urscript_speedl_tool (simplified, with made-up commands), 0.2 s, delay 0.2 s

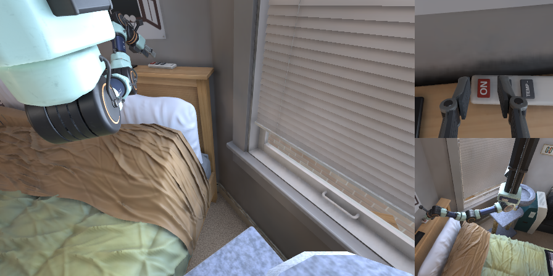R -325 247 1062, 26 70 66, 93 1 -37, 34. Base. Camera 1385, -5 62 79, 100 8 0

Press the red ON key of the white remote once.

speedl(in_tool([-0.032, -0.001, -0.150, 0.00, 0.01, -0.02]), a=5)
rq_move(2)
set_base([0.000, 0.000, 0.00])
